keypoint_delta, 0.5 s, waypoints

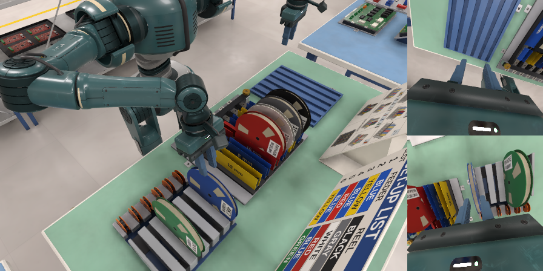R 15 556 381, 18 97 -17, -69 0 -73, 23. L 320 538 945, 2 100 0, -60 1 -80, 40. Base. Camera 757, 1 76 65, 100 -1 0

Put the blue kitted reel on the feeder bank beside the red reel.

R500545501500501498500500498 L500500500
